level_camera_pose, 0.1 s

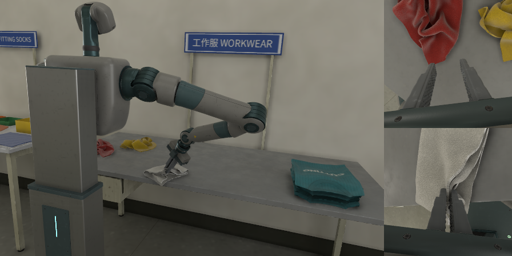R -108 521 1299, -43 82 37, 61 57 -55, 7. L -513 403 1673, 0 100 0, 78 0 62, 46. Base. Camera 1375, 1 22 98, 100 -5 0
R473630575457582537561557445007 L372601668500600500578500562046 B500500500

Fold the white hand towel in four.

R473633574457581539559558444007
